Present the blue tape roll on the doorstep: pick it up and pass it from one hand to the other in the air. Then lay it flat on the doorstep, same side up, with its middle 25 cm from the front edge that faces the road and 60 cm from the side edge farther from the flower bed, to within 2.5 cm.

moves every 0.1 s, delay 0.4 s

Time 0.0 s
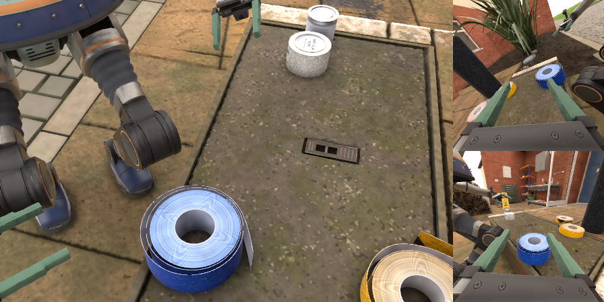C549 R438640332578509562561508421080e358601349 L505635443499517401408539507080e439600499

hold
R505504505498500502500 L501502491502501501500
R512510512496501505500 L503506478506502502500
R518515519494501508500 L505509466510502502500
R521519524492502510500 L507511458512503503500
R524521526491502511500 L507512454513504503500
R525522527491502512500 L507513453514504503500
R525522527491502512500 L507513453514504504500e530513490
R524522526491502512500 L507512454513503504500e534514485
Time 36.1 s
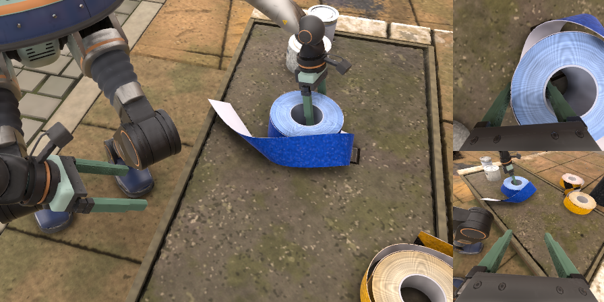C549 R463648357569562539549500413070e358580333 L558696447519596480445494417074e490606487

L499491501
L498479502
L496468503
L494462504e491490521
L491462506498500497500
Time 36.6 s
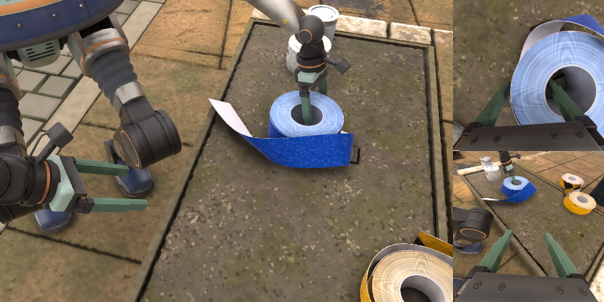C549 R463648357569562539549500413070e358580333 L557695448519596480445493417080e489606489

L487468509496500493500
L485477511494500490500
L485487511492501488500
L484491512491501486500
L483491512492500486500
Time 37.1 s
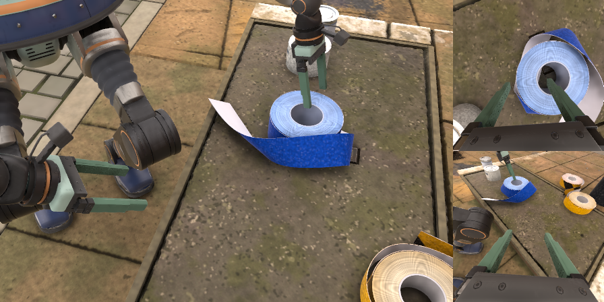C549 R463648357569562539549500413070e358580333 L552675451526594476445494417080e481600501

L483491512492500486500
L483491512491501486500
L485490511491501486500
L485490511492501487500
L486491511493500488500
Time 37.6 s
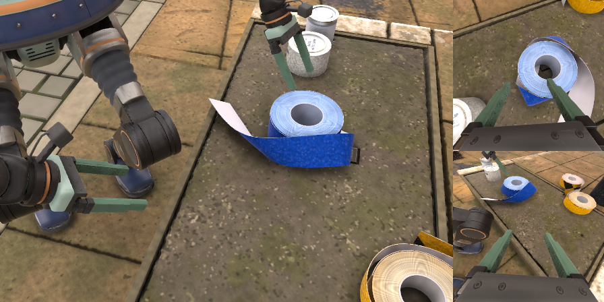C549 R463648357569562539549500413070e358580333 L543669458549579463443496418080e458595509

L489494509494500491500
L493496505497500494500
hold
hold
hold
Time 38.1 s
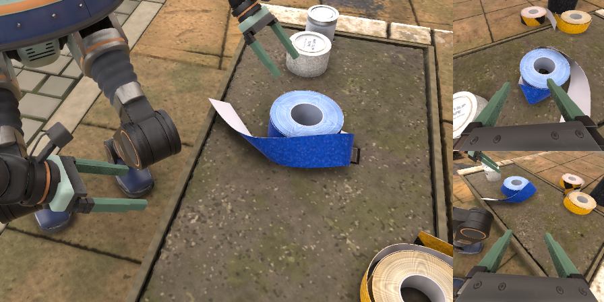C549 R463648357569562539549500413070e358580333 L536664463563562454442499419080e453580520

L500500500
hold
hold
hold
hold
hold
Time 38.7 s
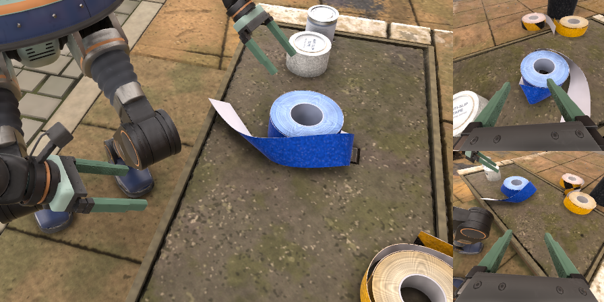C549 R463648357569562539549500413070e358580333 L536664464564561454442499419080e454579520

hold
hold
hold
hold
hold
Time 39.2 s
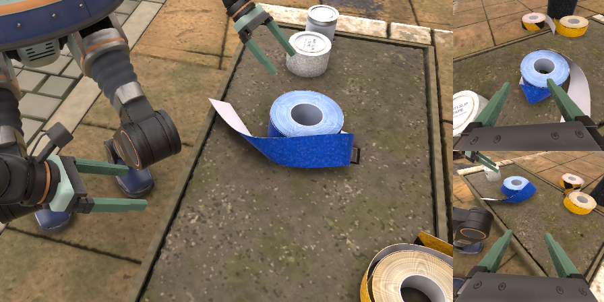C549 R463648357569562539549500413070e358580333 L536664464564561454442499419080e454579520

hold
hold
hold
hold
hold
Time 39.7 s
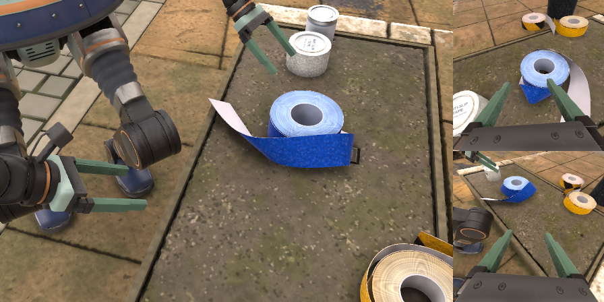C549 R463648357569562539549500413070e358580333 L536664464564561454442499419080e454579520

done
